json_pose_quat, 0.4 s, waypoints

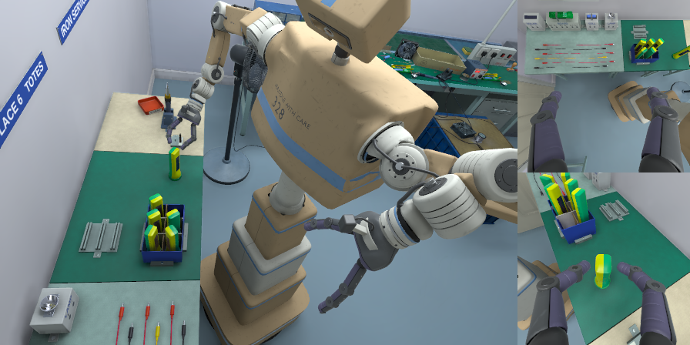R 255 -400 181, 64 43 -64, 56 -83 0, 41, tips 0 -29 146, 0 28 147. L 278 338 566, 42 -27 -87, -44 -90 7, 126, tips 0 75 146, 0 -74 147. Base. Camera 576 455 1076, -45 -50 -74, -84 51 17
{"right": {"position": [0.255, -0.400, 0.181], "rotation": [0.125, -0.866, -0.265, -0.405], "gripper": 0.041, "thumb": [0.000, -0.029, 0.146], "index": [0.000, 0.028, 0.147]}, "left": {"position": [0.278, 0.338, 0.566], "rotation": [0.089, 0.943, -0.210, 0.243], "gripper": 0.126, "thumb": [0.000, 0.075, 0.146], "index": [0.000, -0.074, 0.147]}, "base": [0.000, 0.000, 0.000]}

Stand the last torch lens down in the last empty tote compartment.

{"right": {"position": [0.267, -0.392, 0.147], "rotation": [0.127, -0.866, -0.268, -0.404], "gripper": 0.033, "thumb": [0.000, -0.025, 0.146], "index": [0.000, 0.023, 0.147]}, "left": {"rotation": [0.089, 0.943, -0.210, 0.244]}}
